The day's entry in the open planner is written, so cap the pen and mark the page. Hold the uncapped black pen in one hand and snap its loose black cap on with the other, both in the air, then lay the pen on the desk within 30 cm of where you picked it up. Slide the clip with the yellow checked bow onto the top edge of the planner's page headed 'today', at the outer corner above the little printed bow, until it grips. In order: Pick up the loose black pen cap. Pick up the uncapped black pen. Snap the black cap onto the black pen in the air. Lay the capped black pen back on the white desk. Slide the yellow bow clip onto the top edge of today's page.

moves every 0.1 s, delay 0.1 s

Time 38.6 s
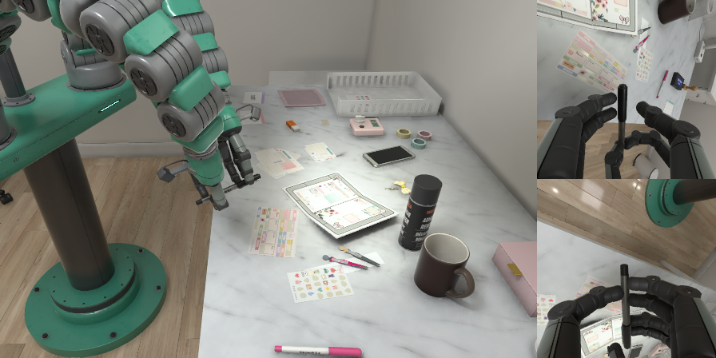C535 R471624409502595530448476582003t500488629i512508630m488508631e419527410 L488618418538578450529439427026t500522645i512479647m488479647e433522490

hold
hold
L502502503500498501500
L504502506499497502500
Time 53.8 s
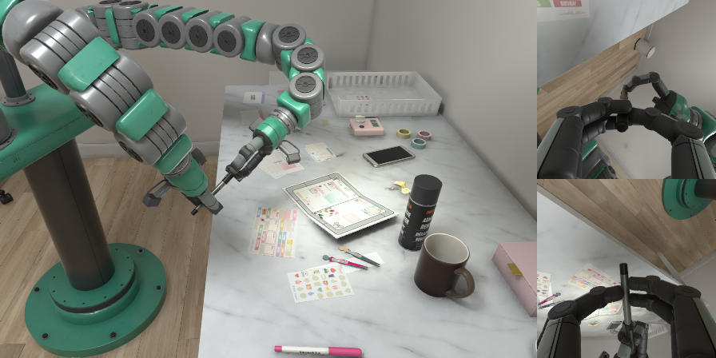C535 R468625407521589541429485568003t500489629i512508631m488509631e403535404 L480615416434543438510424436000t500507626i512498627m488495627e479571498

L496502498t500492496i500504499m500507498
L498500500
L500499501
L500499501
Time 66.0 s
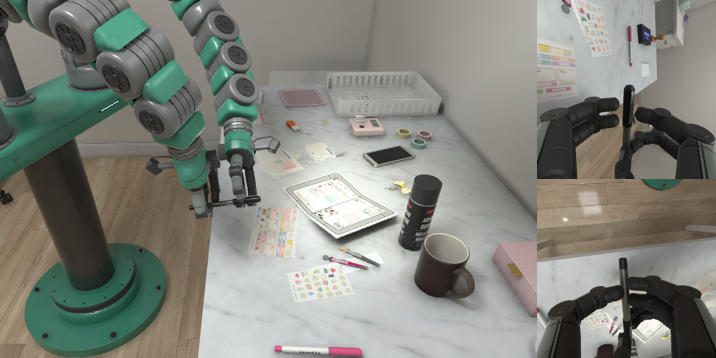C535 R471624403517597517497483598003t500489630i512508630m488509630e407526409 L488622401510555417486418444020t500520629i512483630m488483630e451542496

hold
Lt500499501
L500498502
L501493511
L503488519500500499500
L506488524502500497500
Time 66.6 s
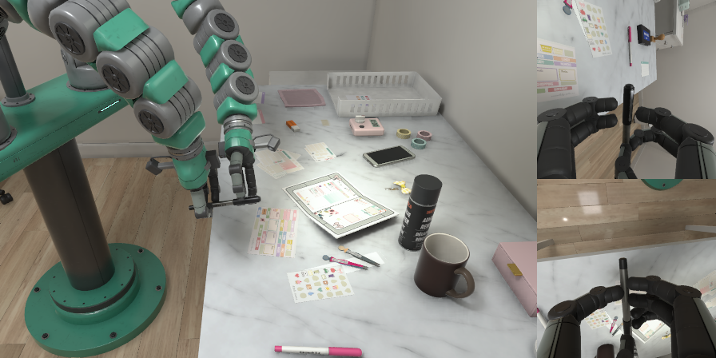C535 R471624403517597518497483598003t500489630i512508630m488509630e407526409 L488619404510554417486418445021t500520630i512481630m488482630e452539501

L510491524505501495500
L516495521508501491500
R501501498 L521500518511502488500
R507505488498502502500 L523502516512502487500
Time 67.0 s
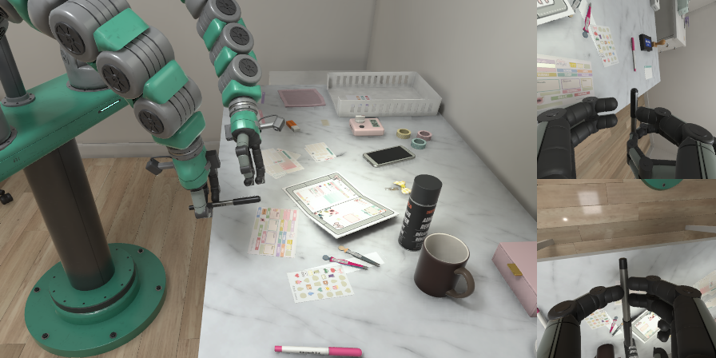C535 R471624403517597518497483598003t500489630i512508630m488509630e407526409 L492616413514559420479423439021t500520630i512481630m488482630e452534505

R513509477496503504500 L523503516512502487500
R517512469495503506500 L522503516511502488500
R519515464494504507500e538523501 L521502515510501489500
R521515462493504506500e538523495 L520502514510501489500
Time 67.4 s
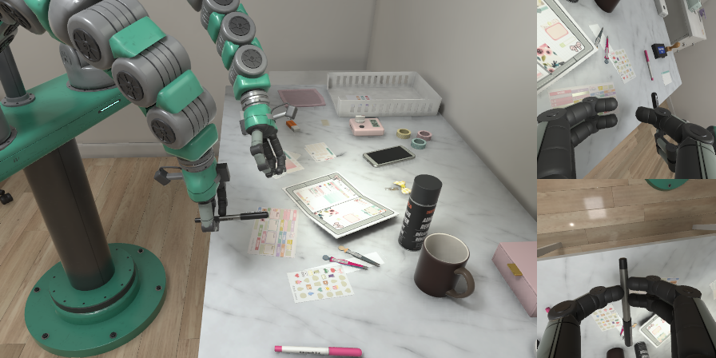C535 R477628392511599512502488599003t500489630i512508630m488509630e421535411 L504618421525569432462442428021t500520630i512481630m488482630e450529501

R520516462493504506500e534528491 L520503514510501489500
R520518466494504506500e530533488 L520503514510501489500
R518522469495503504500e524537484 L520502514510502488500
R516526473496502503500e518540481 L521502514510502488500
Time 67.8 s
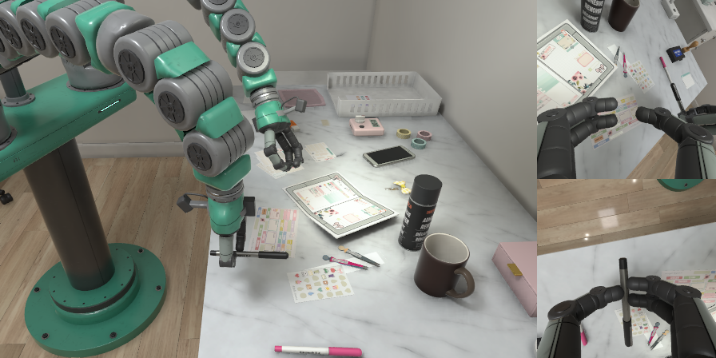C535 R486636376502600502509497600003t500489630i512508630m488509630e435549406 L513619428536574442452461421021t500520630i512481630m488482630e449528498

R513530479e512541482 L523502515511502487500
R510532485 L524502516511501487500
R507526490 L524502516511501487500
R505517493 L523502516511502487500
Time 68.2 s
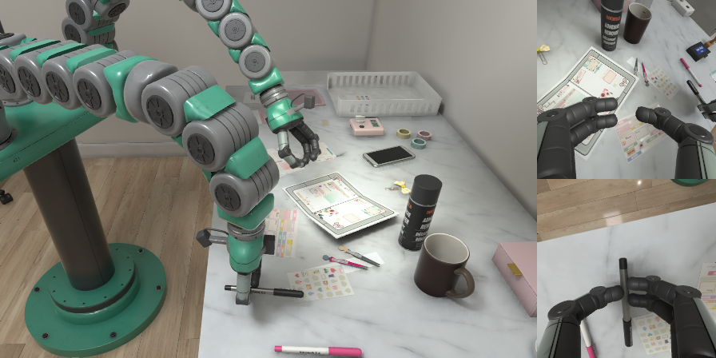C535 R491647368499600500510500600003t500489630i512508630m488509630e439564401 L522620434547574452446481418021t500520630i512481630m488482630e447530495

R502513496 L523504516512502486500
R501508498 L524505515511501486500
R500504499 L524506512511502487500
Rt500520483 L525507512510502488500
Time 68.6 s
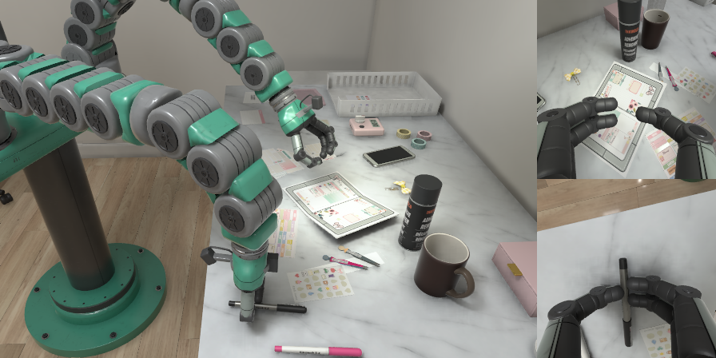C535 R492653366500600500510500600003t500489630i512508630m488509630e440571399 L534622442562571465442510419021t500520630i512481630m488482630e445540493

L530510513507500489500
L535513514504499491500
L541515513501497494500e533531519
L545516512499496495500e538530516
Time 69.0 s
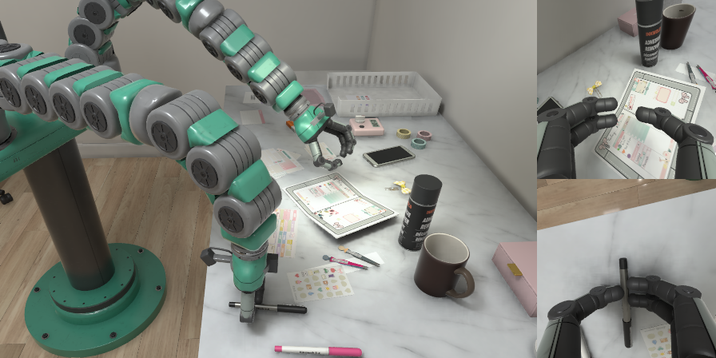C535 R492653366500600500510500600003t500489630i512508630m488508630e440570399 L548626448571564473445527421021t500520630i512481630m488482630e455553500

L546518510498496495500e538532512
L547521511498496495500e536535509
L547520509498496495500e534536505
L547521509499496495500e531539502
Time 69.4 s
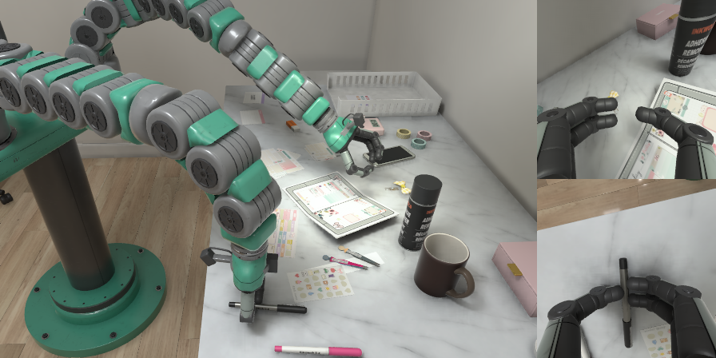C535 R492653366500600500510500600003t500489630i512508630m488508630e440570399 L568634452577559475452528417021t500520630i512481630m488482630e471567503

L545522509499496495500e528545502
L542519508499496495500e523549502
L535516507499497496500e517547501
L526514505499498497500e511540499
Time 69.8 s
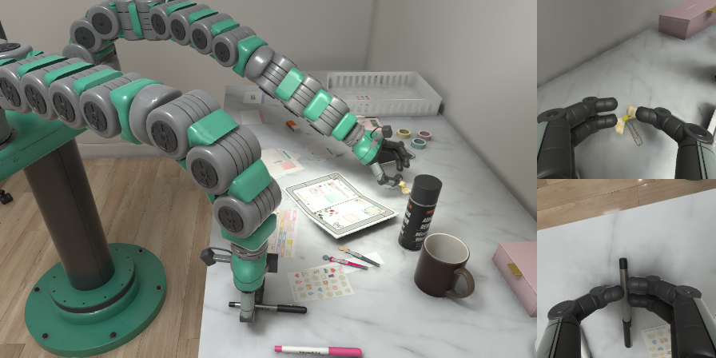C535 R492653366500600500510500600003t500489630i512508630m488508630e440570399 L585641456581554479458529414021t500520630i512481630m488482630e479581503

R500501500 L515508503
hold
hold
hold
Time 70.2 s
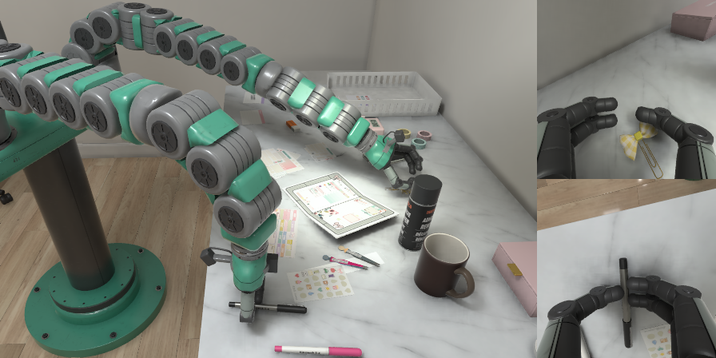C535 R492653366500600500510500600003t500489630i512508630m488509630e440570399 L592644457583552480460530413021t500520630i512481630m488482630e482591503

hold
hold
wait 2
L500501501
hold
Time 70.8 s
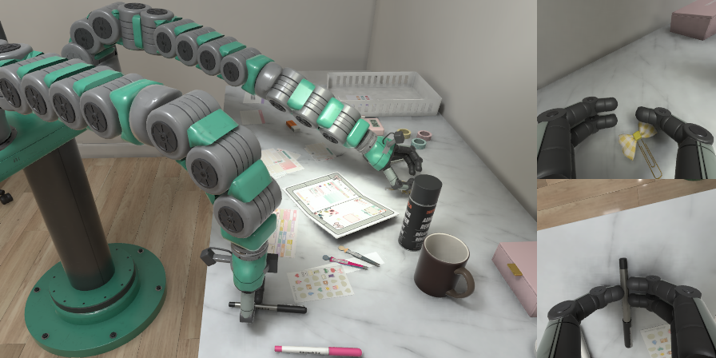C535 R492653366500600500510500600003t500489630i512508630m488509630e440570399 L592644457583552480460530413021t500520630i512481630m488482630e482591503

L500501500
hold
hold
Rt500519485
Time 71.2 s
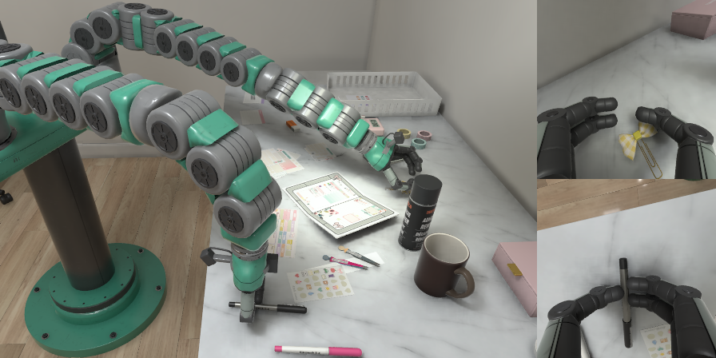C535 R492653366500600500510500600003t500488630i512508631m488508630e440570399 L592645457583552480460530413021t500520630i512481630m488482630e482591503

Rt500510494i500491495m500491495
Rt500499500i500499500m500499500
Ri500501500m500501500
Rt500498500i500502500m500502500
Rt500498500i500503500m500503500
Rt500496500i500504500m500504500
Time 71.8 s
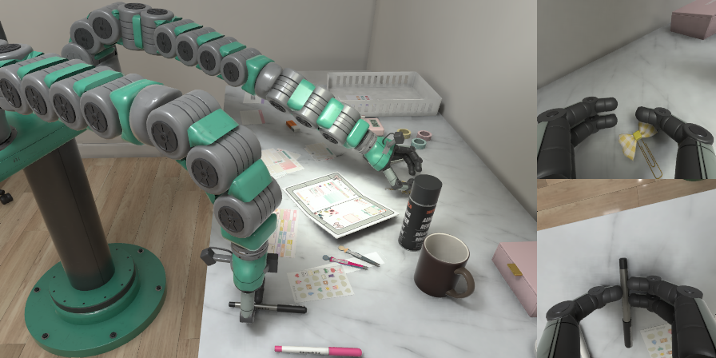C535 R492653366500600500510500600006t500487630i512510631m488510630e440570399 L592645457583552480460530413021t500520630i512481630m488482630e482591503

Rt500491500i500510500m500510500
R500500500t500491500i500510500m500510500
Rt500494500
Rt500498500
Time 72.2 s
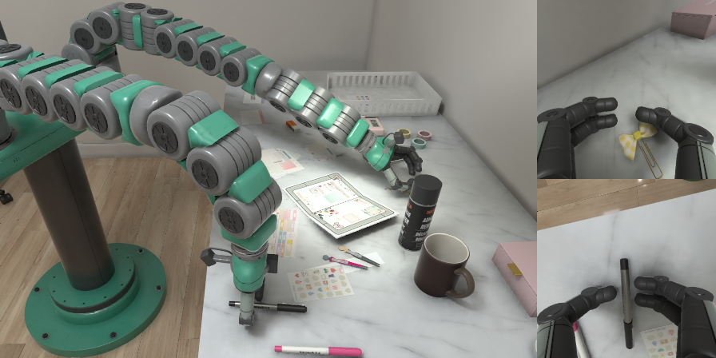C535 R492654366500600500510500600025t500478630i512520631m488520630e440570399 L592645457583552480460530413021t500520630i512481630m488482630e482591503

hold
Rt500501500
hold
hold
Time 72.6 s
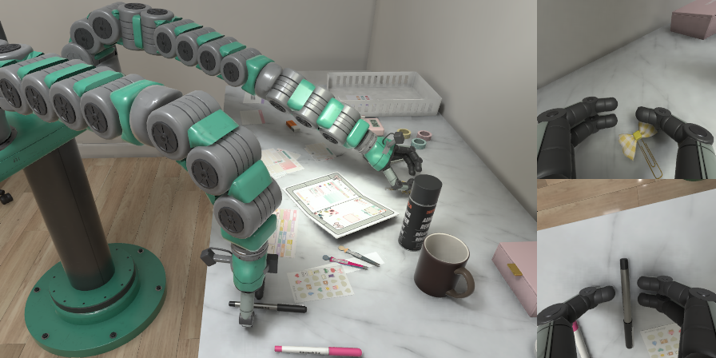C535 R492654366500600500510500600026t500478630i512521631m488521630e440570399 L592645457583552480460530413021t500520630i512481630m488482630e482591503

hold
hold
R500494500
R500485500
R497476502
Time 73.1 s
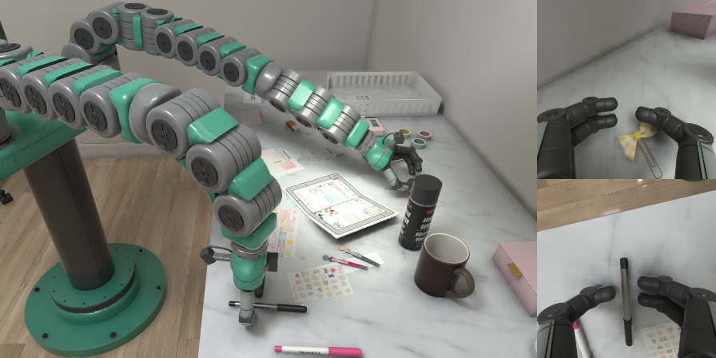C535 R492651366500600500510500600026t500478630i512521631m488521630e439568399 L592645457583552480460530413021t500520630i512481630m488482630e482591503

R492469504
R488466507
R486466508
R487472508
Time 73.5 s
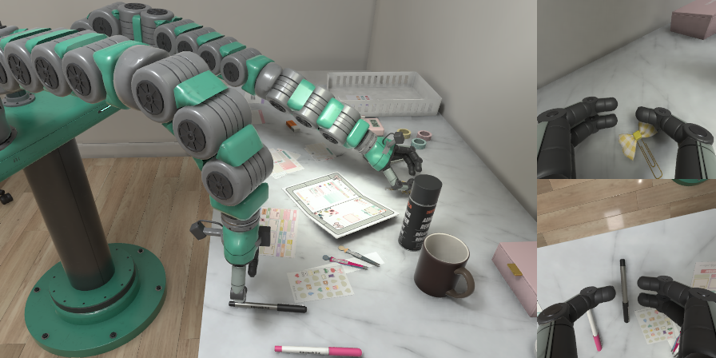C535 R487637369500600500510500600026t500478630i512521631m488521630e435551401 L592645457583552480460530413021t500520630i512481630m488482630e482591503

R490478505
R494488503
R498494501
hold
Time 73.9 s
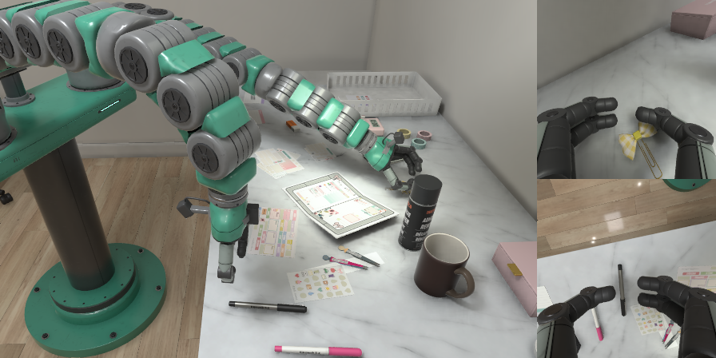C535 R484630371500600500510500600026t500478630i512521631m488521630e432544403 L592645457583552480460530413021t500520630i512481630m488482630e482591503

hold
L505505499499499500500t500497500i500503500m500502500
L511509498498498500500t500495498i500504499m500504499
L511511497497498500500t500498500i500502500m500502500
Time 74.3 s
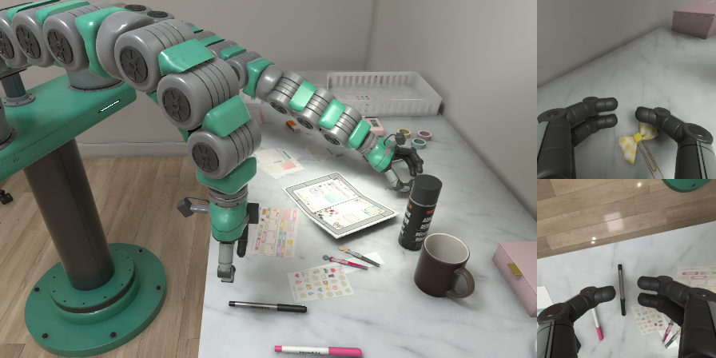C535 R484630371500600500510500600026t500478630i512521631m488521630e432544402 L594647457583552480461528412017t500518629i512483630m488483630e483597502

L507508498t500495497i500504498m500504498
L503508499t500490494i500508496m500509496
L501505499t500501501i500500501m500500501e496520496
L500506500
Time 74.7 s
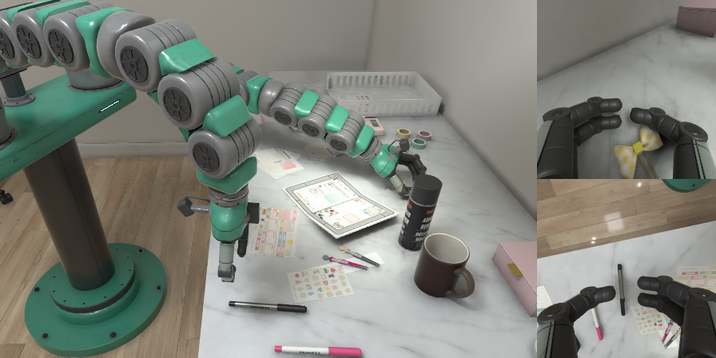C535 R484630371500600500510500600026t500478630i512521631m488521630e432544403 L596650457583552480462527412005t500511626i512489628m488489628e482607500

R500500500 Le498508499
Lt500504502e499506501
Le499508501
R500500500 Li500499500m500499500
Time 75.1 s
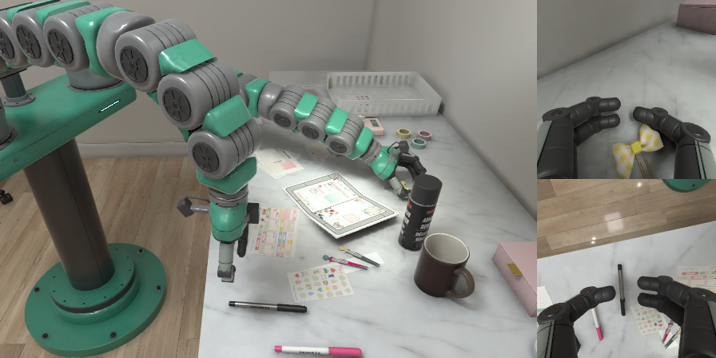C535 R484630371500600500510500600026t500478630i512521631m488521630e432544403 L596651457583552480462527412015t500517630i512485631m488485631e482607499

hold
L500500500t500501500
hold
hold
L498500500501500501500e500487497
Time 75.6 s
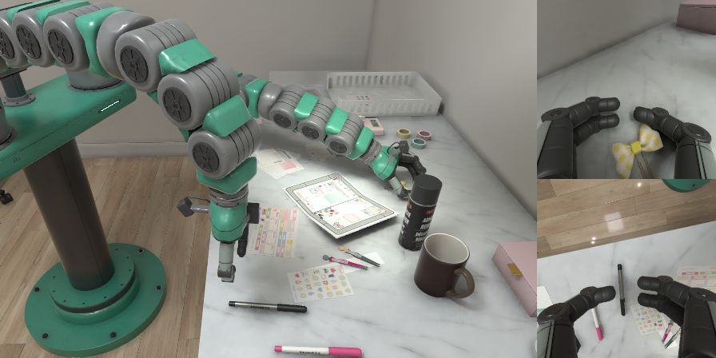C535 R484630371500600500510500600026t500478630i512521631m488521630e432544403 L596651457583552480462527411016t500517629i512484631m488484631e482608499

L494500501501499502500e499472494
L491500502501499504500e498471495
L490500503502501505500
L488500504503504506500
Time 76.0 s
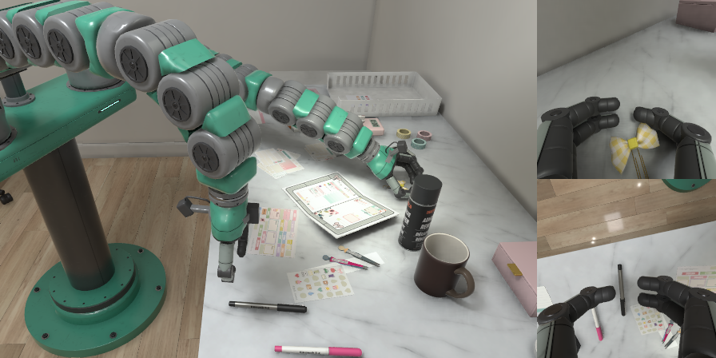C535 R484630371500600500510500600026t500478630i512521631m488521630e432544403 L593651457581555481462526411016t500517629i512484631m488484631e481596497

L485500504503508507500
L484501506503512507500
L483500509504514508500e510475530
L483501510505515510500e509482529
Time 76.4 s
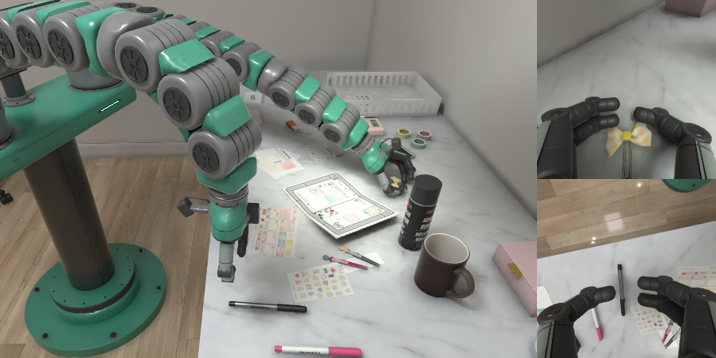C535 R484630371500600500510500600026t500478630i512521631m488521630e432544402 L587651459573563474448526419016t500517629i512484631m488484631e484583506

L483501511506514511500e509489528
L482501512506513511500e508494527
R500500500 L484500511506510510500e506498521
L487500508504508508500e505500514
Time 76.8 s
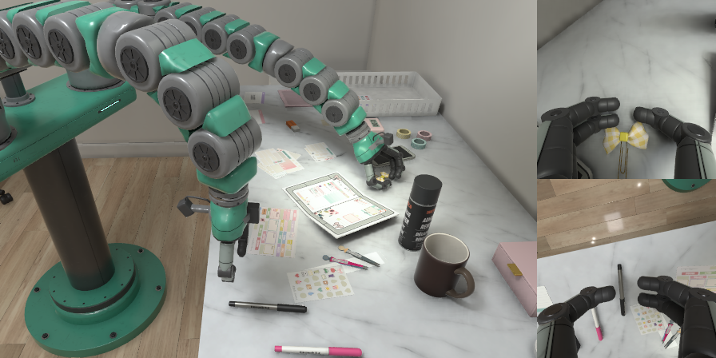C535 R484630371500600500510500600026t500478630i512521631m488521630e432544403 L579652463559575468432524431016t500517629i512484631m488484631e486579514

L492500505502505505500e504501509
L498499502501502503500
R500500500
L500500500
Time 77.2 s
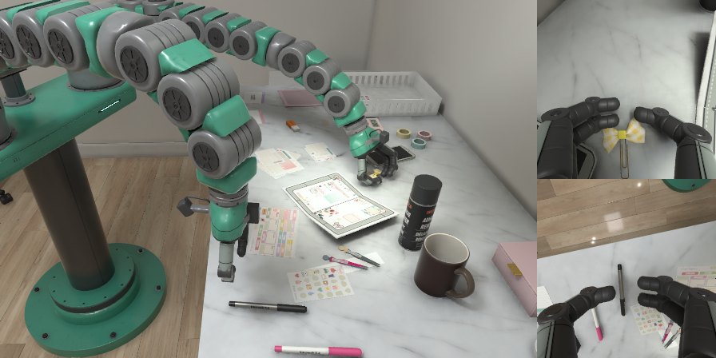C535 R484630371500600500510500600026t500478630i512521631m488521630e432544403 L575652466549581468425521437016t500517629i512484631m488484631e487579518

hold
L498501503501498501500
L496500506502495502500
L492500509503492505500
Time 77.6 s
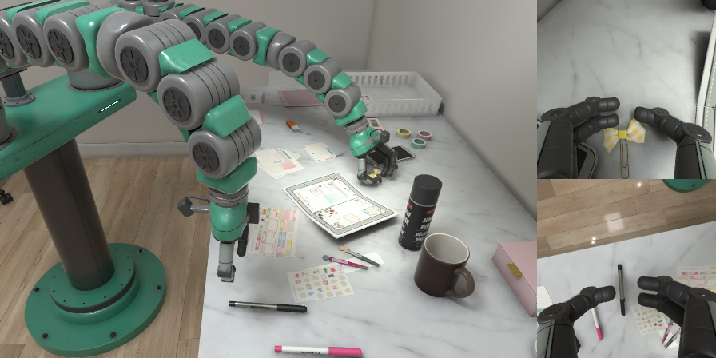C535 R484630371500600500510500600026t500478630i512521631m488521630e432544403 L575652467549581469426520436016t500517629i512484631m488484630e487577517

L487500512504491508500
L483500514505491510500
L481501515506492511500
L481502515505491510500
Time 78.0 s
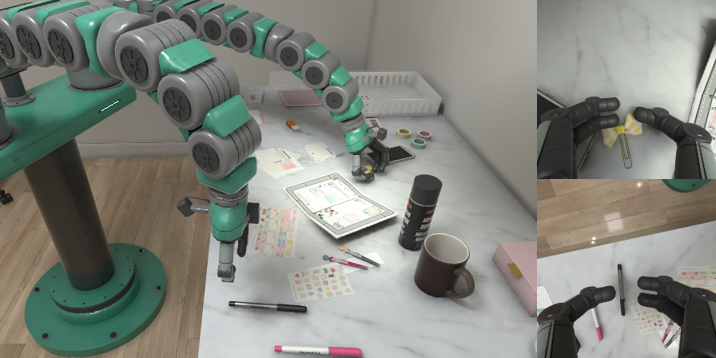C535 R484630371500600500510500600026t500478630i512521631m488521630e432544403 L568652472542588480433516428016t500517629i512484631m488484631e485570514

L481501515503488508500
L482500515502486505500
L482500512501484502500
L482502511501483501500
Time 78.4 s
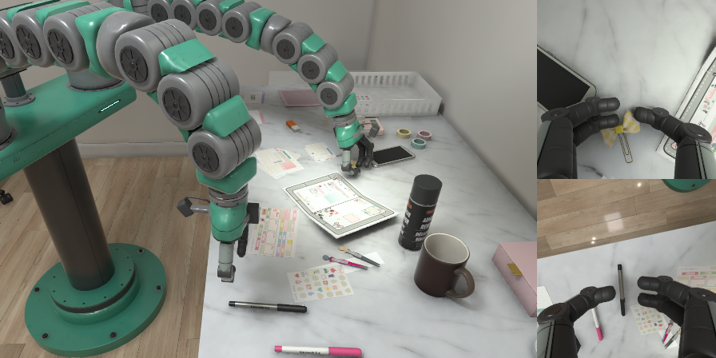C535 R484630371500600500510500600026t500478630i512521631m488521630e432544403 L560653479537592490446513417016t500517629i512484631m488484631e482562511

L484500509501483500500
L488500507500486500500
L490501505500489501500
L494500503501493501500
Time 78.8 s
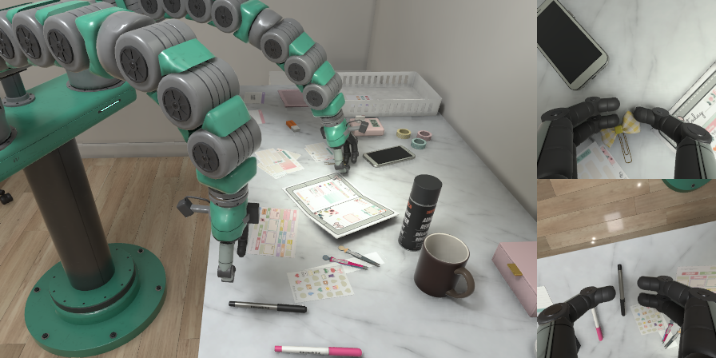C535 R484630371500600500510500600026t500478630i512521631m488521630e432544403 L555653482538592498465513407016t500517629i512484631m488484631e478558508

hold
L500500500
hold
hold
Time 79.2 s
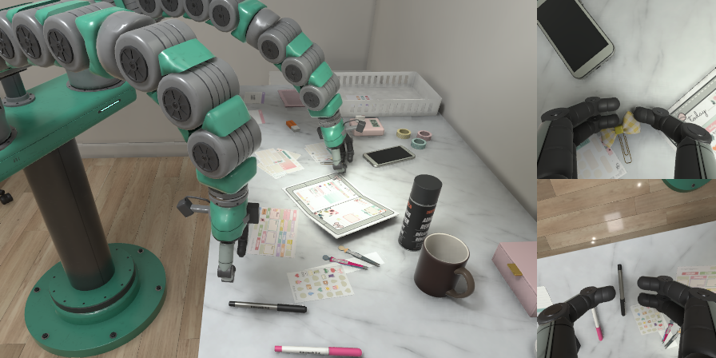C535 R484630371500600500510500600026t500478630i512521631m488521630e432544403 L553653483537593501470513405016t500517629i512484631m488484631e477558507

hold
L500489501t500503500i500497500m500497500
L500481502500501500500t500505500i500495500m500495500
L500484501501506502500t500504500
L500492501502511503500
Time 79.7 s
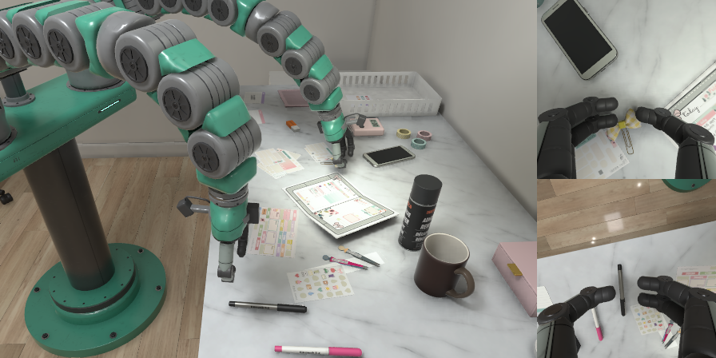C535 R484630371500600500510500600026t500478630i512521631m488521630e432544403 L553647484536593500466513407024t500521629i512480631m488480631e477554508

L500497501502515504500
L499498502503516505500
L498499502503516505500
L498498501503516505500
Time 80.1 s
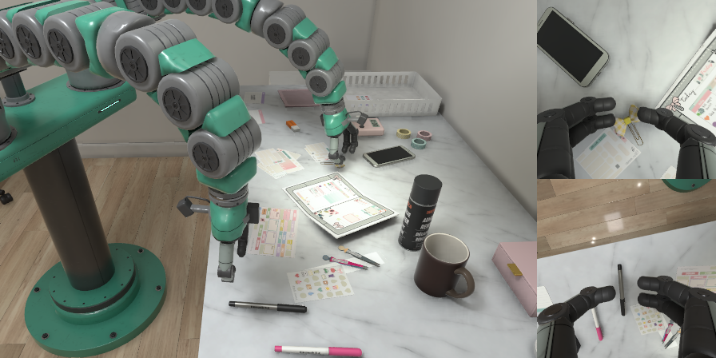C535 R484630371500600500510500600026t500478630i512521631m488521630e432544403 L552647484530595496445514418026t500522629i512479631m488479631e479554511

L499498502503516505500
L498499503503516505500
L497500502502516505500
L498499502502516505500
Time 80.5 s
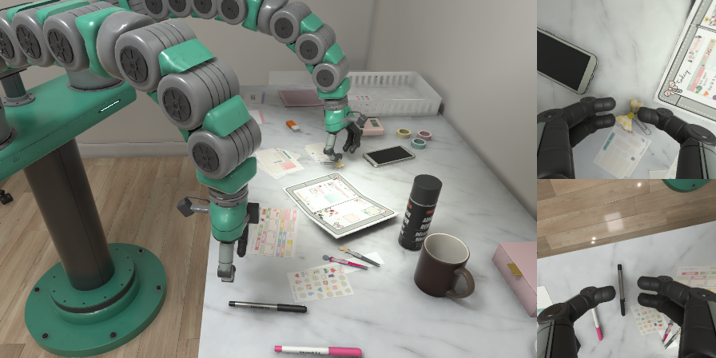C535 R484630371500600500510500600026t500478630i512521631m488521630e432544403 L551646485522597494426512434026t500522629i512479631m488479631e482556514

L499498502503515504500
L497499502503515505500
L498498502502516505500
L498499502503516505500
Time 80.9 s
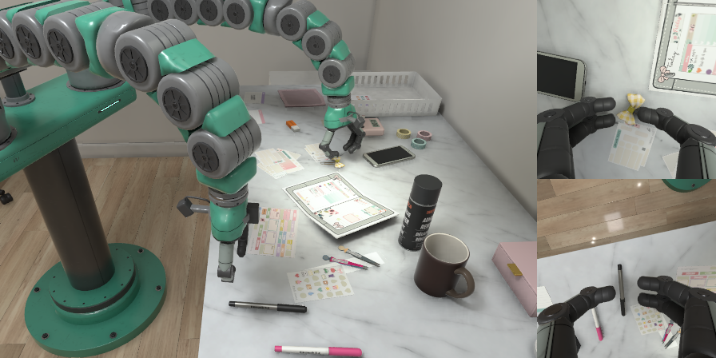C535 R484630371500600500510500600026t500478630i512521631m488521630e432544403 L550645486515599494413510451026t500522629i512479631m488479631e484558516

L498500501503516504500e509523504
L498500502503515504500e508526504
L498499502502512504500e507524500
L499500501501509504500e505519495
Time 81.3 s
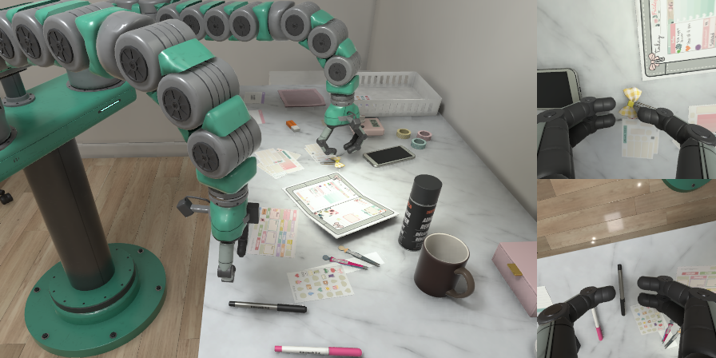C535 R484630371500600500510500600026t500478630i512521631m488521630e432544403 L549645486507600495404506473026t500522629i512479631m488479631e488567518

L500499500501505502500e502511495
R500500500
hold
R500500499 L500500500
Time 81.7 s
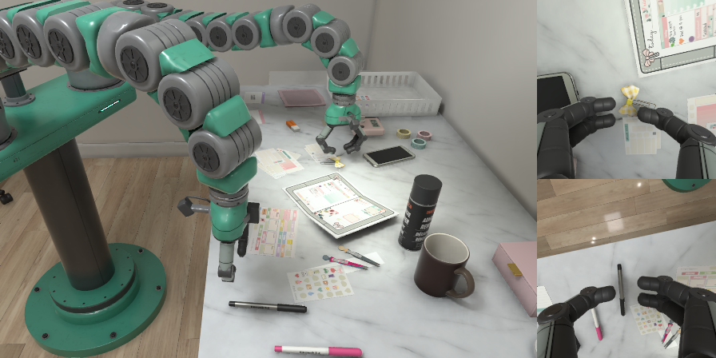C535 R484630371500600500510500600026t500478630i512521631m488521630e432544403 L548645487504600496402503480026t500522629i512479631m488479631e489572516

hold
hold
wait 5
L500509500500501500500
L499517501
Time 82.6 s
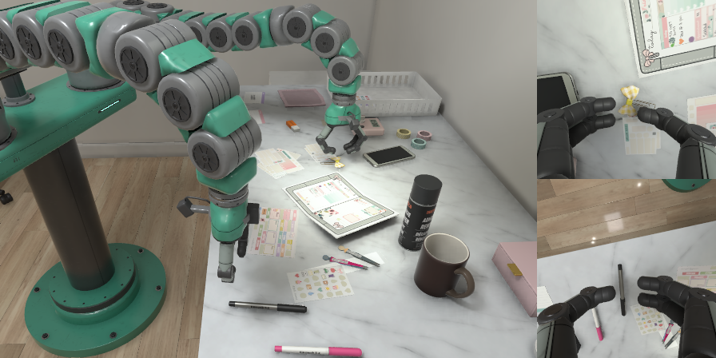C535 R484630371500600500510500600026t500478630i512521631m488521630e432544402 L548645487504600496402503480026t500522629i512479631m488479631e489573516

L499520501
L499517501
L500510500
hold
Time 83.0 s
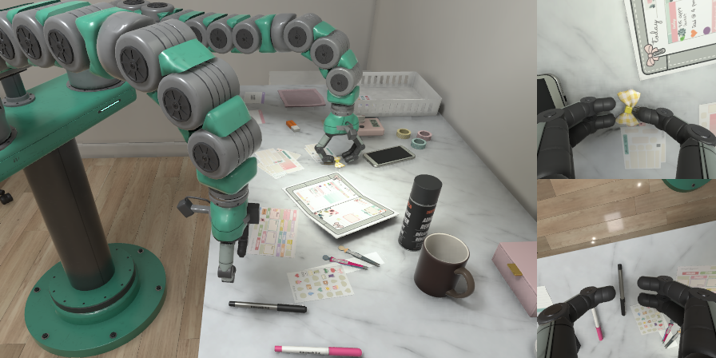C535 R484630371500600500510500600026t500478630i512521631m488521630e432544403 L548653487504600496402503480026t500522629i512479631m488479631e489575517

hold
hold
L500500500
hold
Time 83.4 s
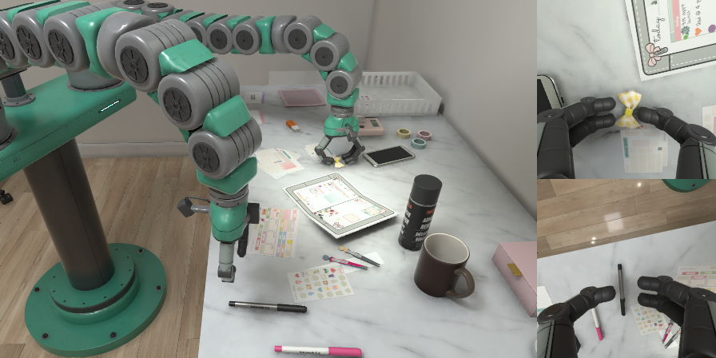C535 R484630371500600500510500600026t500478630i512521631m488521630e432544403 L548653487504600496402503480026t500522629i512479631m488479631e489575517

L500501500
L500503500
L500504500
L500504500
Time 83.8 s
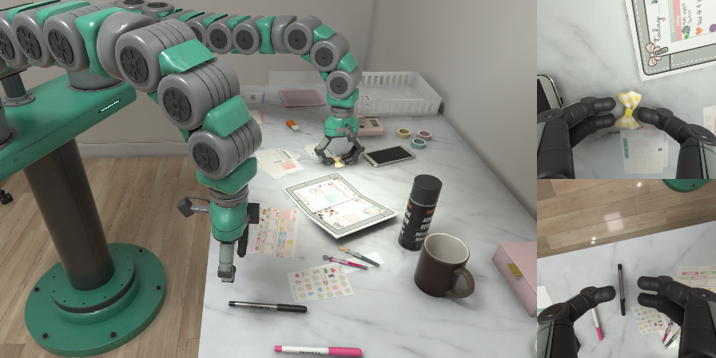C535 R484630371500600500510500600026t500478630i512521631m488521630e432544403 L548654487504600496402503480026t500522629i512479631m488479631e489575517

L500504500
L500500500
hold
Lt500501501
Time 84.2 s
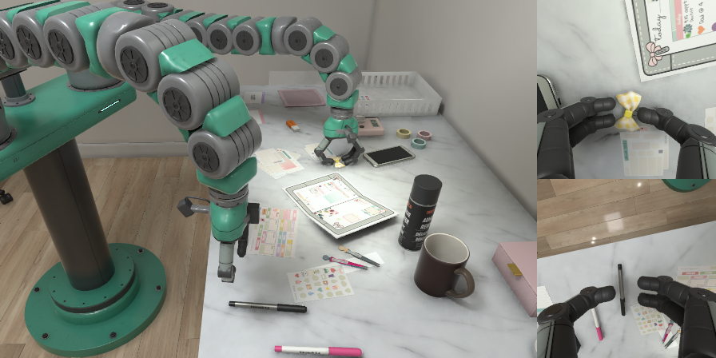C535 R484630371500600500510500600026t500478630i512521631m488521630e432544403 L548654487504600496402503480025t500522629i512479631m488479630e489575517

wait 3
Lt500499501i500502500m500502500
Lt500495501i500505500m500505500
Li500505500
Lt500496500i500505500m500505500
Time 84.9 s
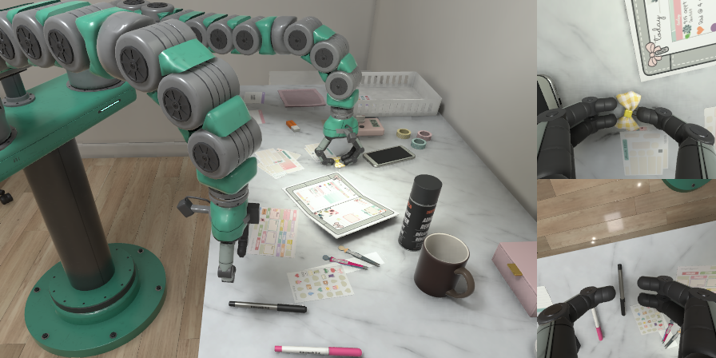C535 R484630371500600500510500600026t500478630i512521631m488521630e432544403 L548654487504600496402503480021t500520629i512482631m488482631e489575517

Lt500497500i500505500m500501500
Li500505500m500499500
L500501500t500502500i500501500m500501500
L500502500t500500499i500502498m500503499
